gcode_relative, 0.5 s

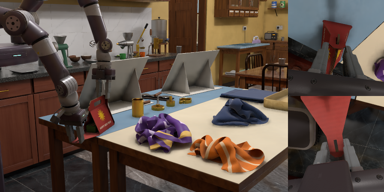R 463 84 816, -7 23 -97, 96 27 0, 31. L 396 325 935, 4 -14 -99, 96 28 0, 31. Base. Camera 1382 -800 1256, -55 81 -21, 83 56 -1

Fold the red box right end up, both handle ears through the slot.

T1 G91 G1 X-5.8 Y21.4 Z58.3 A-0.2 B0.1 C0.0 S28.3
T2 G91 G1 X0.0 Y0.0 Z0.0 A0.0 B0.0 C0.0 S30.0
